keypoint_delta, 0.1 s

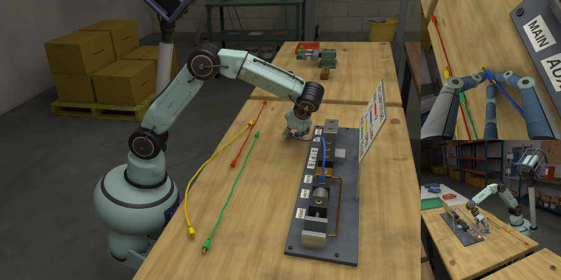R 248 681 1342, -11 78 62, 14 63 -77, 20, tips 0 -18 147, 16 9 146, -16 9 147. Base. Camera 706, -3 46 89, 100 8 0

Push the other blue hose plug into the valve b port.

R500506501500504496499498503t500499499i500500500m500500500 B500500500
